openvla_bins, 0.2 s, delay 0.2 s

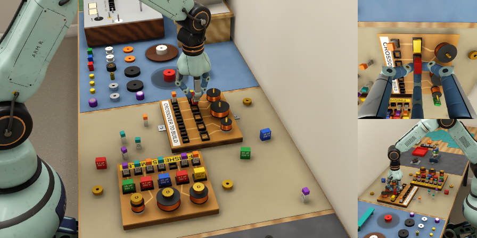R 46 -69 1255, 5 78 63, 94 17 -28, 12, tips 0 -13 146, 14 8 146, -10 6 145. Base. Camera 809, -5 -78 -63

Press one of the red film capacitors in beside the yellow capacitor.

128 131 129 135 129 129 30 129 133 125 122 125 122 133 125 122 128 128 128
